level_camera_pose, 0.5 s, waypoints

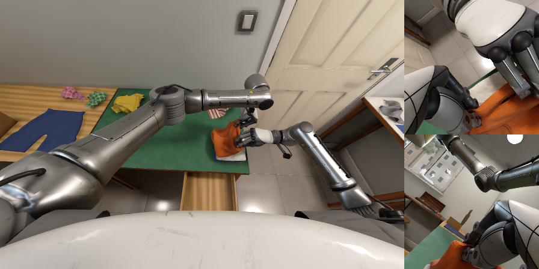R 176 563 318, -74 67 2, -67 -74 2, 0, tips 17 41 135, 26 55 136, 5 58 137, -11 52 131. L 187 563 431, -55 84 2, -84 -55 3, 0, tips 17 -41 135, 25 -56 136, 5 -55 135, -11 -52 131. Base. Head 0 56. Camera 1498, 0 83 56, 100 0 0
R544641329426567502433426502000t500500500i500500500m500500500r500500500 L547641358445584502416445503000t500500500i500500500m500500500r500500500 B500500500 E500500

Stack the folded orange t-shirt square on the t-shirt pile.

R549648329426567502433426502000t505540479i493476488m500486492r500499500 L552648357446584502416446502000t505461479i494525488m500511494r500500501
